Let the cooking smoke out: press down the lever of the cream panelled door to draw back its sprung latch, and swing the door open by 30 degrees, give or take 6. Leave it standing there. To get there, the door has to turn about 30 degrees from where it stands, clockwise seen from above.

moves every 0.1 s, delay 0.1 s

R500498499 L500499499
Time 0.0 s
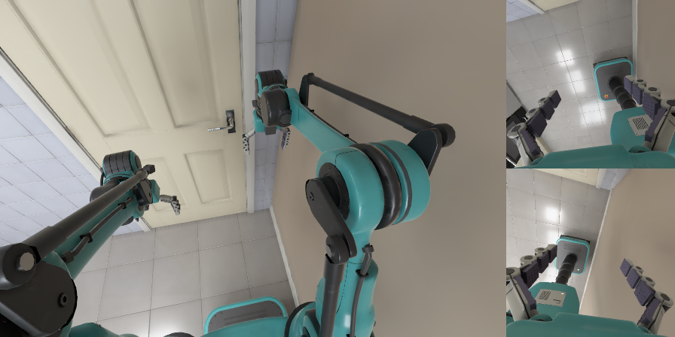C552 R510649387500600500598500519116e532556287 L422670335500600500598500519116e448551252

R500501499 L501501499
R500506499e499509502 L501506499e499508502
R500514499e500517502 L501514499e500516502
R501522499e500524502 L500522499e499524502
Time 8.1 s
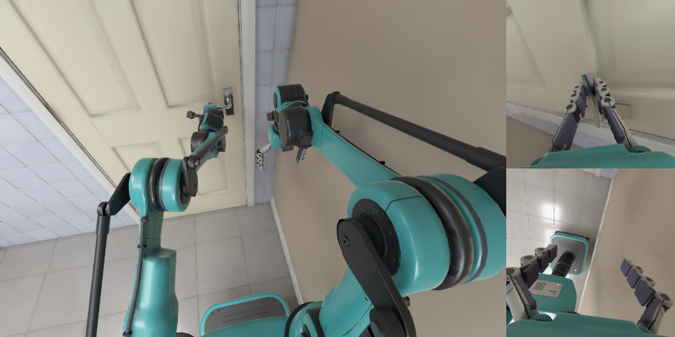C552 R521649370500600500598500519116e537551271 L452661461483542589488409541015e457589310

L502516500503501483500
L504518500503501481500
L505518501503500481500
L506518501504500481500
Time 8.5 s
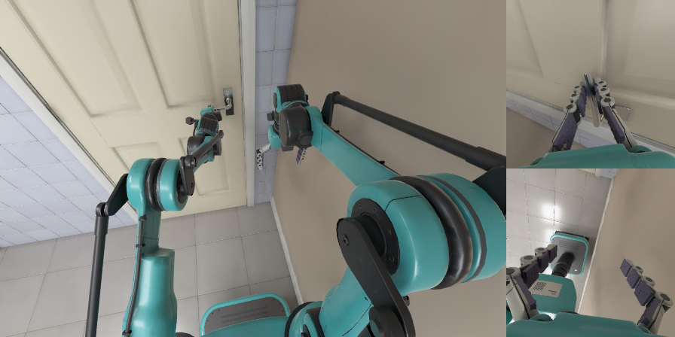C552 R521649370500600500598500519116e537551271 L453666461493541591469412537015e455592312

L507517501504500481500
L509517501503500481500
L510517502503501481500
L512517502503501480500
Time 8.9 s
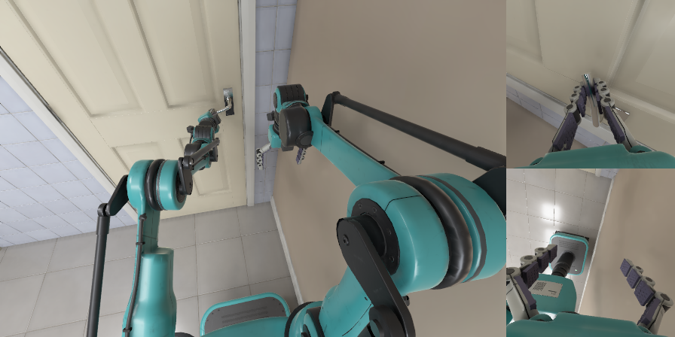C552 R521649370500600500598500519116e537551271 L455670462502536593449420532014e453595314

L512516502503501481500
R500499500 L512513500502501484500
L511510496501501489500
L509508490500502495500
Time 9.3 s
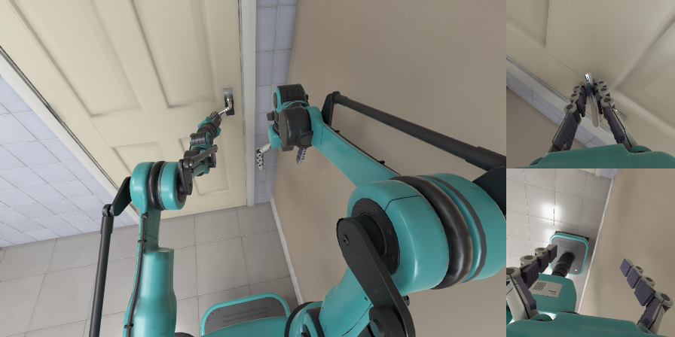C552 R521649370500600500598500519116e537551272 L458674462509531595433432529014e452599316

L508505483499503499500
L506503475498505504500
L504500467497506508500
L501497461497507514500
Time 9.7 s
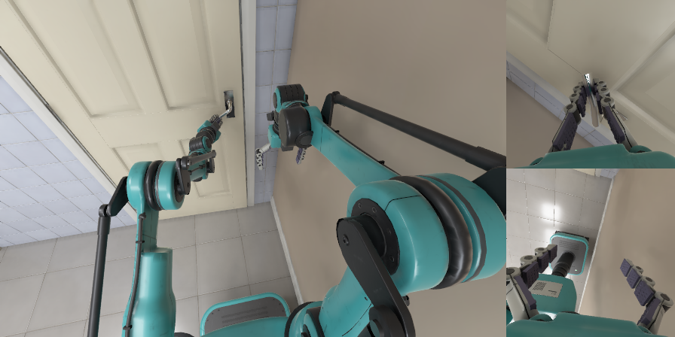C552 R521649370500600500598500519116e537551271 L458674455513531594434432531014e451593313

L499494455497508518500
L497492450497509521500
L496491446498510522500
L494490444499510523500
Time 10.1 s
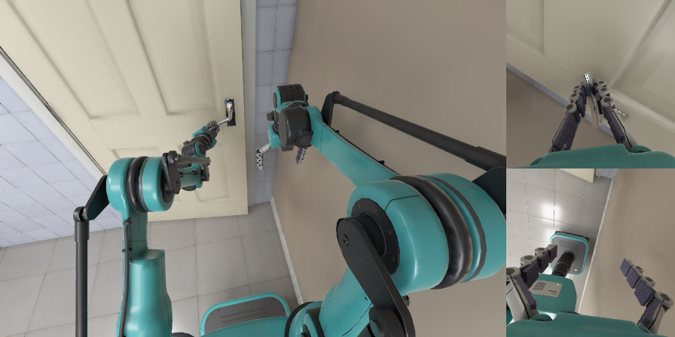C552 R521649370500600500598500519116e537551271 L457671439515536592452421539014e450581304

L493489444499511523500
L492489444500511523500
L491489445501510522500
L491491445501510519500
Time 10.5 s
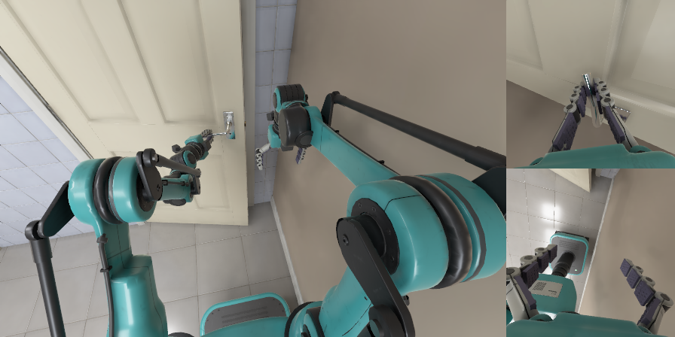C552 R521649370500600500598500519116e537551272 L453666420517540590479412543015e448569292

L490493445501510516500
L489496445501511511500
L488498446501511508500
L488499450502510507500
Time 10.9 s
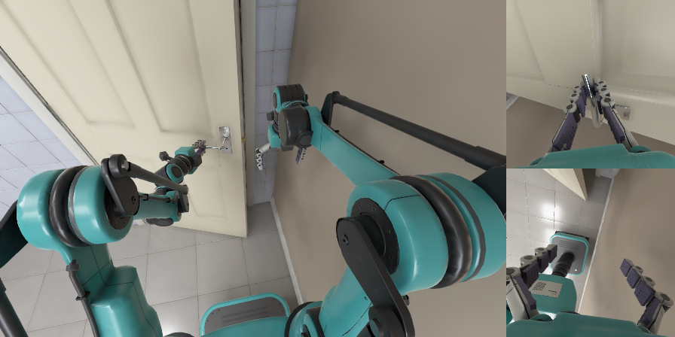C552 R521649370500600500598500519116e537551272 L449663401522542588497410543015e444562282

L488499455502509507500
L490499462502507507500
L492499469501506507500
L494499478501504507500
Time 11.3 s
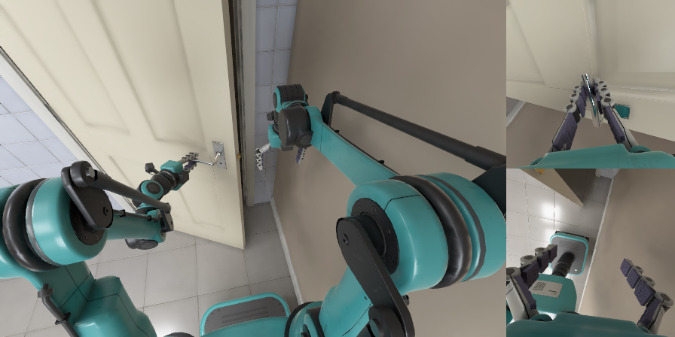C552 R521649370500600500598500519116e537551272 L444662385528542587507409541015e441559275

L497499485501504506500
L500499492502502505500
hold
hold
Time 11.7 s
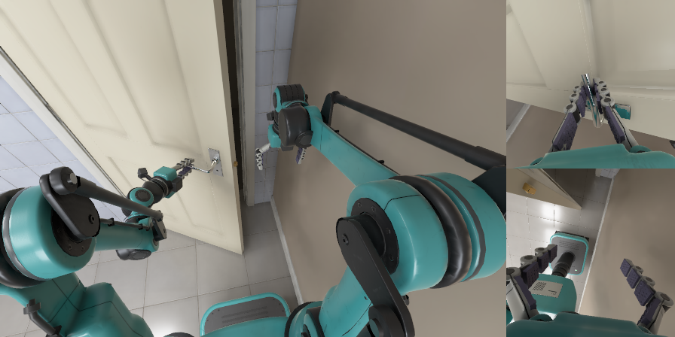C552 R521649370500600500598500519116e537551271 L442661380529542586511409541015e441558273

hold
L501499498
L500498498501502503525
hold
hold
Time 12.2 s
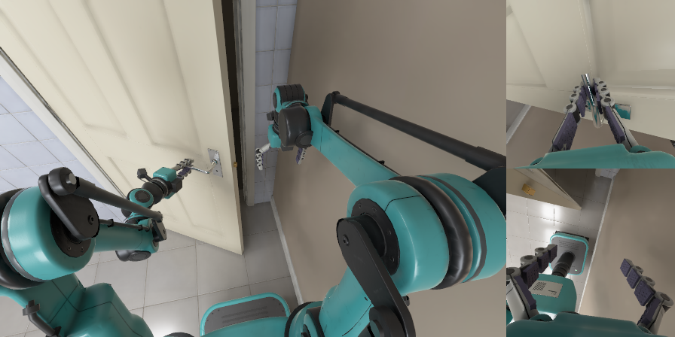C552 R521649370500600500598500519116e537551271 L441661380529543586511410541015e441558272

hold
hold
hold
L500497497500500501520
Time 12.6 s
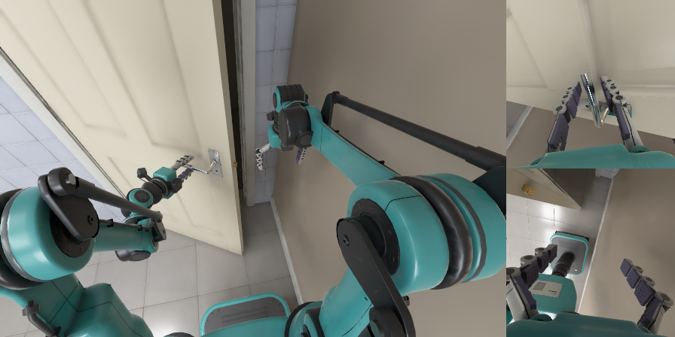C552 R521649370500600500598500519116e537551271 L441661380529542586514409540041e441558272

L497492487
L492484475500500500540
L487476461501500500540
L485471453501500500540
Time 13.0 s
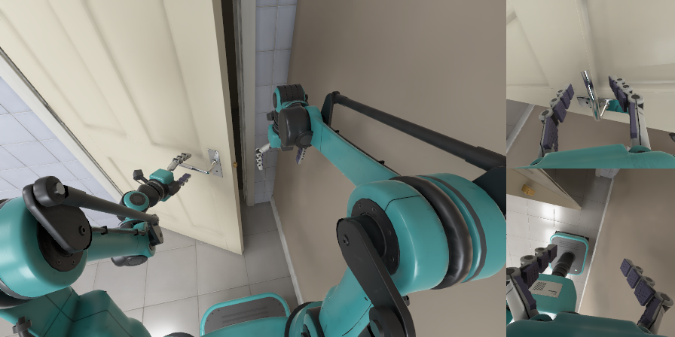C552 R521649370500600500598500519116e537551271 L439657373529543586514410540095e442554264

L485471453501500500521
L488475459
L491482471
L494488482500500500500
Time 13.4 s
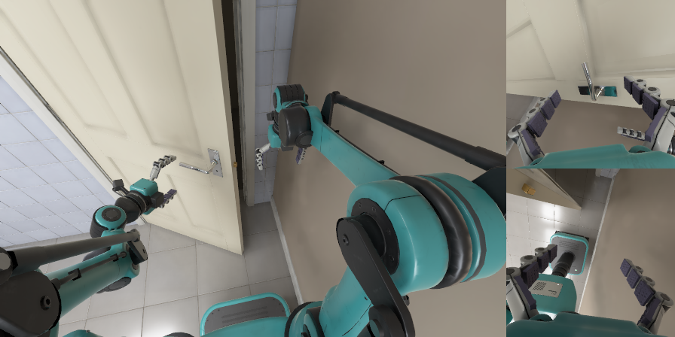C552 R521649370500600500598500519116e537551272 L434648359529542586514409540116e447550246

L497493491
hold
hold
hold
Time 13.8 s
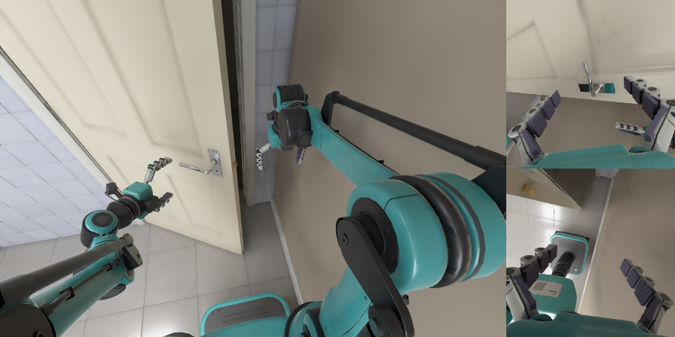C552 R521649370500600500598500519116e537551272 L434647356529542586514409540116e449549243

hold
hold
hold
hold
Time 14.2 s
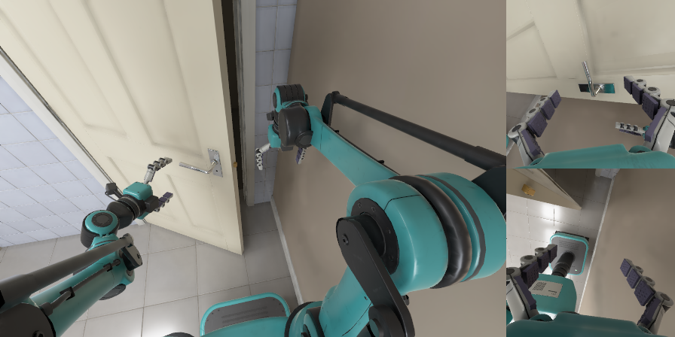C552 R521649370500600500598500519116e537551271 L434647356529542586514409540116e449549243

hold
hold
hold
hold
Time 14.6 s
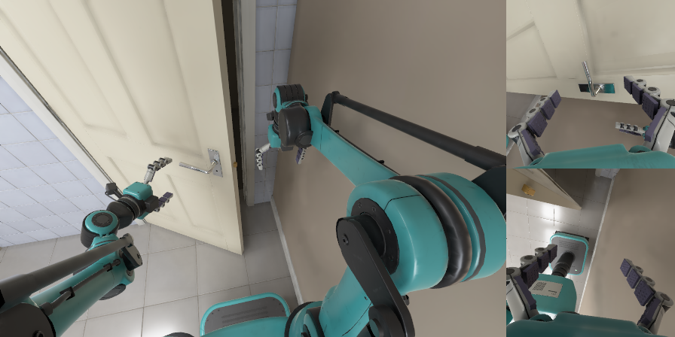C552 R521649370500600500598500519116e537551271 L434647356529542586514409540116e449549243

done
